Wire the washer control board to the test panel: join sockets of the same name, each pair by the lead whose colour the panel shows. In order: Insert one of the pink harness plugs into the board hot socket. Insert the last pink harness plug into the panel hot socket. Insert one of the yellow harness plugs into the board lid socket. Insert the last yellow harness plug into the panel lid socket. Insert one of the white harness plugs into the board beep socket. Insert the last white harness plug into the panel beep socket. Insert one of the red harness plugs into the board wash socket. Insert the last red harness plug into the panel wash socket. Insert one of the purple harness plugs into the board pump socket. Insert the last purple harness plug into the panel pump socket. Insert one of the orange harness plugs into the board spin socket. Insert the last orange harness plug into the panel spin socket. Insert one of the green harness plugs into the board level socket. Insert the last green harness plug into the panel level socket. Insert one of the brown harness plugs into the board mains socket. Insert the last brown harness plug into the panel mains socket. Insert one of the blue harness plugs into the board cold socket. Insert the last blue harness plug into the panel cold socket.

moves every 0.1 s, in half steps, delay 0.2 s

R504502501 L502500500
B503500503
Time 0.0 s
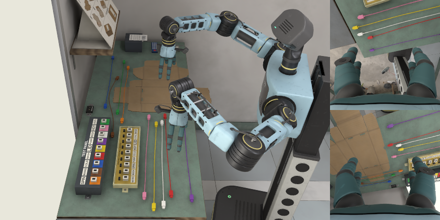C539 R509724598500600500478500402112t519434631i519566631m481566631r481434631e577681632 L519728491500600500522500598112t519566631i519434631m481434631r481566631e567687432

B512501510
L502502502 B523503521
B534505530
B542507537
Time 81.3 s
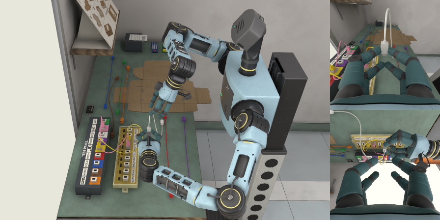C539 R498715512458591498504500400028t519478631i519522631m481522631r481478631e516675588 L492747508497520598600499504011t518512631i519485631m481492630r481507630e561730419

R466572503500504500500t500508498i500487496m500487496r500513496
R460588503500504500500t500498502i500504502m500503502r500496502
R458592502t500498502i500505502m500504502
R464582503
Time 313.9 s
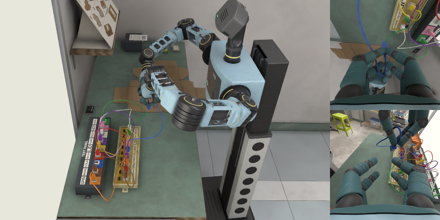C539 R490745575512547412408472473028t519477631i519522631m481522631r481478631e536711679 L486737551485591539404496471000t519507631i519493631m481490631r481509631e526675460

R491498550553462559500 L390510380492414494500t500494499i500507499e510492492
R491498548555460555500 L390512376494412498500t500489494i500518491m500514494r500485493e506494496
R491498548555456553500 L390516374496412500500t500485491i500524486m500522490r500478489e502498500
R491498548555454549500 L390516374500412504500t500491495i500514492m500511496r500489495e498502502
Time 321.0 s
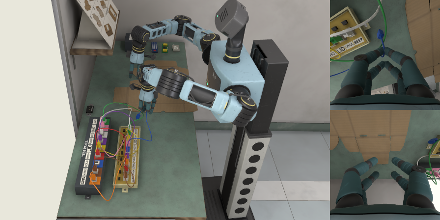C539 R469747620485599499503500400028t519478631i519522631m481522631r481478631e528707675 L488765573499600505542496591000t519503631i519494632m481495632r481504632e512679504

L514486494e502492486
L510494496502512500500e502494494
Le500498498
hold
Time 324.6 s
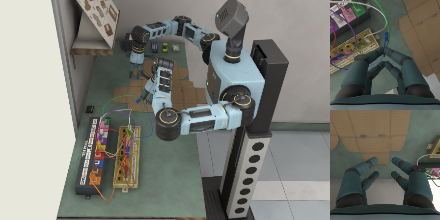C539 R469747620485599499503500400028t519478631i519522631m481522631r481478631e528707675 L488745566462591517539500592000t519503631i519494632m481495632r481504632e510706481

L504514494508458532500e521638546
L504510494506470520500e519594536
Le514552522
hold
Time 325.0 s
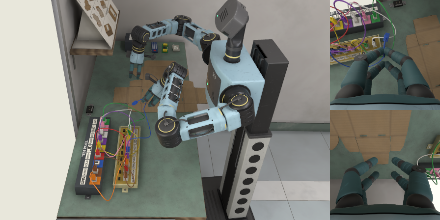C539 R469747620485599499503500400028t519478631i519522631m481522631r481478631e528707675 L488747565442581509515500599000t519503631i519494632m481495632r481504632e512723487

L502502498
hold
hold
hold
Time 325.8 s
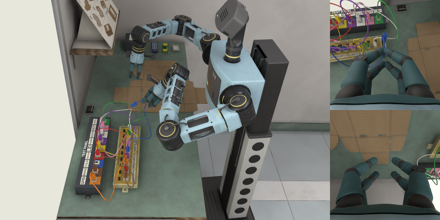C539 R469747620485599499503500400028t519478631i519522631m481522631r481478631e528707675 L488748565440580508513500599000t519503631i519494632m481495632r481504632e513726488

L518498496492558480500
L522496496490574476500
L524494496490582474500
L526494496490586472500e505484460
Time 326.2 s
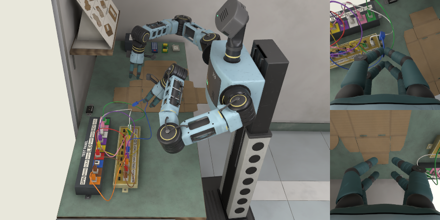C539 R469747620485599499503500400028t519478631i519522631m481522631r481478631e528707675 L490747565451585519539502592000t519503631i519494632m481495632r481504632e514726482

L526494496490588472500
L526498496488588476500
L526502494486588484500
L528510490486590494500
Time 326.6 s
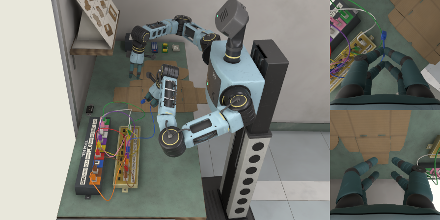C539 R469747620485599499503500400028t519478631i519522631m481522631r481478631e528707675 L494747565477592530577498564000t519503631i519494632m481495632r481504632e515724477

L530516484486590502500
L530522480486590510500
L530526478486590514500
L530528478486592516500
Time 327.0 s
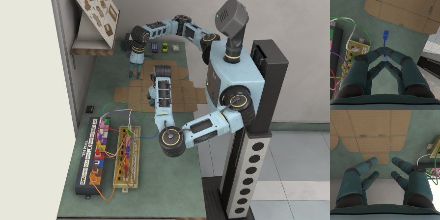C539 R469747620485599499503500400028t519478631i519522631m481522631r481478631e528707675 L499749563493595530598501520000t519503631i519494632m481495632r481504632e515723476

L532528480486592516500
L532528478486592518500
L530528474486590518500
L530526466490592518500
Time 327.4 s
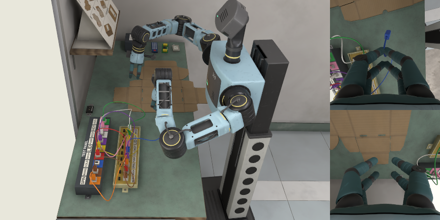C539 R469747620485599499503500400028t519478631i519522631m481522631r481478631e528707675 L504753560498597524595509470000t519503631i519494632m481495632r481504632e515722474

L531526460492592518500e510488470
L531526454494592518500
L531526450496592518500
L529524448496592518500
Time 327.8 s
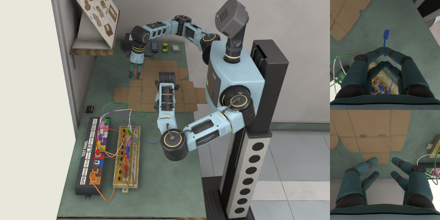C539 R469747620485599499503500400028t519478631i519522631m481522631r481478631e528707675 L508757554499598520567515428000t519503631i519494632m481495632r481504632e517721469

L529524448498592516500
L529524446498592516500
L529524444496592516500
L527522442496592516500
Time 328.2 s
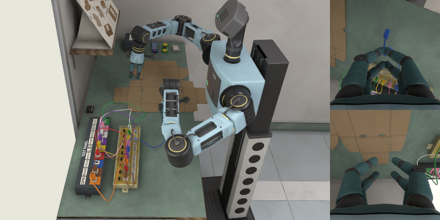C539 R469747620485599499503500400028t519478631i519522631m481522631r481478631e528707675 L513761546499598519522519404000t519503631i519494632m481495632r481504632e522721461

L523522440494592514500
L521522436494592514500
L519522434492592514500
L519524432492592514500
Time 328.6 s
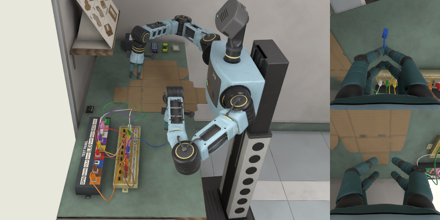C539 R469747620485599499503500400028t519478631i519522631m481522631r481478631e528707675 L516764537500599517472516405000t519502631i519494632m481495632r481504632e528720453

L517526434490590512500
L513534438490586510500
L509542446488576508500
L506550466488560506500e514500488
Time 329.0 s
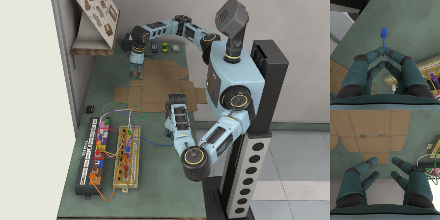C539 R469747620485599499503500400028t519478631i519522631m481522631r481478631e528707675 L519768527500599512429508430000t519502631i519494632m481495632r481504632e535718445

L504556488488542504500e492508508
L498558512490524502500
L492558526490512502500
L490556530490504502500
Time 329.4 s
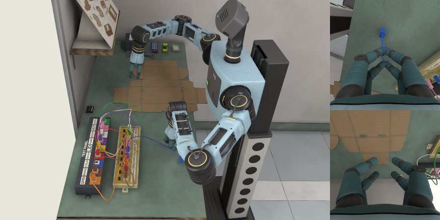C539 R469747620485599499503500400028t519478631i519522631m481522631r481478631e528707675 L519775523500600507413503450000t519502631i519494632m481495632r481504632e537718444

L490552528492500502500
L494544520494500500500
L496534514t500468475i500545457m500545457r500455456
L500520508498500500500t500477483i500536471m500535471r500465470
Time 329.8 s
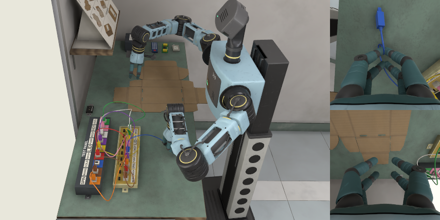C539 R469747620485599499503500400028t519478631i519522631m481522631r481478631e528707675 L517784527500600501412500453000t519502631i519494632m481495632r481504632e531724452

L500508502t500498495i500512491m500510491r500490491
L502502500t500514499i500491498m500490498r500511498
Lt500514501i500488500m500487500r500513500
Lr500512501
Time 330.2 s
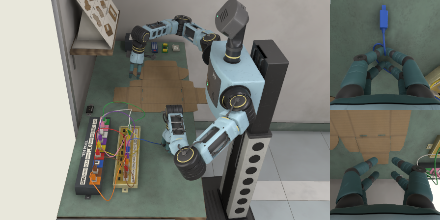C539 R469747620485599499503500400028t519478631i519522631m481522631r481478631e528707675 L517786528500600500412500453000t519507630i519494630m481493630r481506630e530725453

hold
Lt500502500m500497500
hold
hold
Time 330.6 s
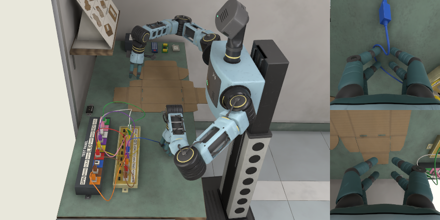C539 R469747620485599499503500400028t519478631i519522631m481522631r481478631e528707675 L517786528500600500412500453019t519518631i519483631m481483631r481518631e530725453

hold
hold
hold
hold
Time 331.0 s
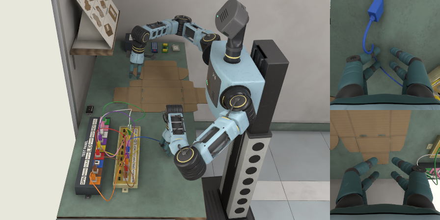C539 R469747620485599499503500400028t519478631i519522631m481522631r481478631e528707675 L517786528500600500412500453020t519518631i519482631m481482631r481518631e530725453

hold
hold
hold
L500498504
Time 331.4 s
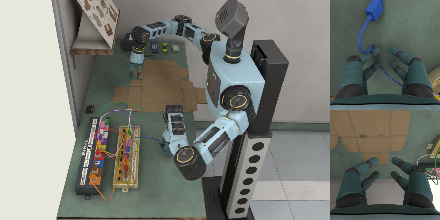C539 R469747620485599499503500400028t519478631i519522631m481522631r481478631e528707675 L517786528500600500412500453020t519518631i519482631m481482631r481518631e530725453

L496494510
L492488514
R504502496500498500500 L488480516
R512502482500492500500 L484458518
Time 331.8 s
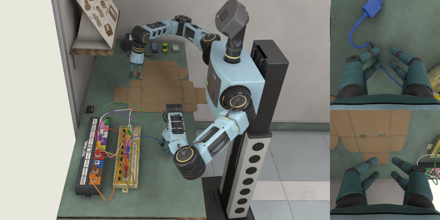C539 R469747620485599499503500400028t519478631i519522631m481522631r481478631e528707675 L516785530500600500412500453020t519518631i519482631m481482631r481518631e529725454

R527504462500484500500 L482434520t500504500i500496500m500496500r500504500
R547504431500470498500 L482406512
R567506399502456498500 L486386500500498502500
R584508375502444496500 L484382472500490502500
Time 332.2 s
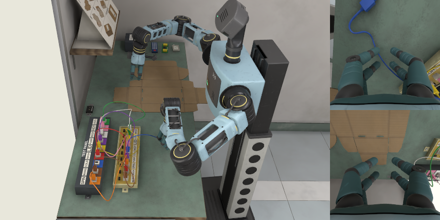C539 R472747615485599498510500400028t519478631i519522631m481522631r481478631e527707675 L513776533500600500412500453025t519521631i519480631m481480631r481520631e525721457

R594510359500438496500e429520443 L477388440500478502500
R598510353500436494500e417520427 L465408401502466504500
R598510349500434496500 L456424369502454506500
R596516347500434496500 L448438349502446508500
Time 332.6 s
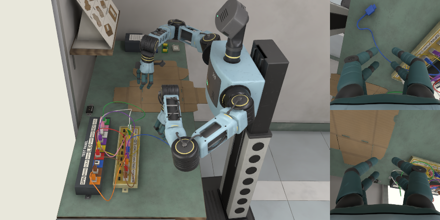C539 R485748595488599495540500408028t519478631i519522631m481522631r481478631e517711667 L509758526499600500416499445028t519522631i519478631m481478631r481522631e527713451

R594520345498434498500 L444446339502442508500
R590526345496434498500 L438456337502440508500
R586528343496432498500 L430466337502440508500
R584532343494432498500 L422478339502440508500
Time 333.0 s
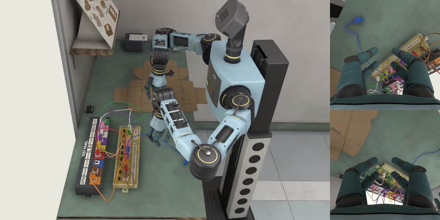C539 R500751570492599492570500428028t519478631i519522631m481522631r481478631e503716649 L500749502494600501436497423028t519522631i519478631m481478631r481522631e544707438

R582532343494432500500 L414488341502440508500
R582534343494434500500 L408494343504440508500
R582534343494434502500 L406498345504440508500e512488494
R580538345492434502500 L408500349504442508500e494490502
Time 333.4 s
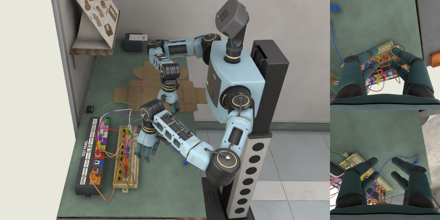C539 R512756545497599488591498458028t519478631i519522631m481522631r481478631e495720624 L486745477491600501465498407028t519522631i519478631m481478631r481522631e554706433

R578542349490434502500 L412500359502446510500
R572556361490436502500 L428500385502454508500
R562568379490440504500 L447502415500466506500
R547570409492450504500 L469502450500478504500
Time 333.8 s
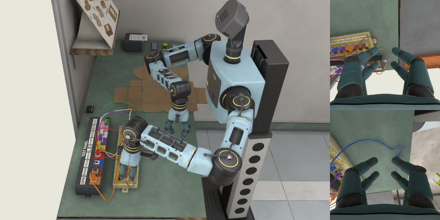C539 R524762521501599485600498493028t519478631i519522631m481522631r481478631e497721600 L472745454487599501493500400028t519522631i519478631m481478631r481522631e552705434

R531562438492464504500
R518542466494478502500
hold
hold
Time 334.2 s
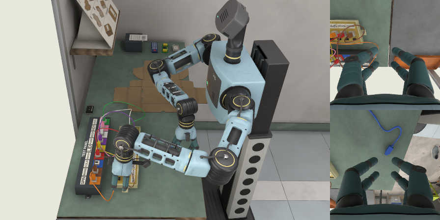C539 R530771509503598483599500515028t519478631i519522631m481522631r481478631e500723590 L468745447485599501503501400028t519522631i519478631m481478631r481522631e551705434

hold
hold
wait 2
L502500502
R500500504
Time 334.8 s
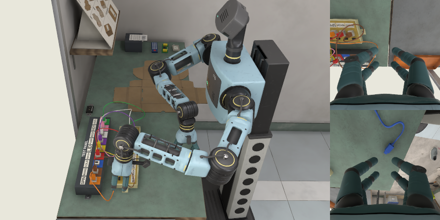C539 R531773508503598481598500518028t519478631i519522631m481522631r481478631e501725589 L468745447485599500503500400028t519522631i519478631m481478631r481522631e551705434

L502498504
R500500504
R500502504
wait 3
R502506502500512500500t500502500i500496499m500496499r500504499
R502512504502526500500t500506498i500490497m500490497r500511497
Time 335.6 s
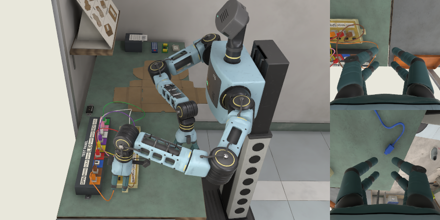C539 R531773508503598481598500518028t519478631i519522631m481522631r481478631e501725590 L468745448485599500503500400028t519522631i519478631m481478631r481522631e551705434

R504522504502546500500t500503499i500496499m500496499r500505499
R504530506504564500500t500500501i500502501m500502501r500498501
R504536506504574500500t500498501
R504540506506576500500
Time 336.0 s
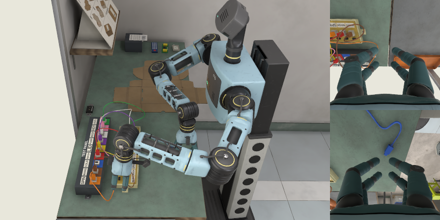C539 R531776508500598482600500498020t519481630i519517630m481517630r481484630e502726589 L468745448485599500503500400028t519522631i519478631m481478631r481522631e551705434

R502544504504566500500
R502548502504550500500r500499500
R500542500500530500500
R500534498500514500500t500504500i500495500m500495500r500506500
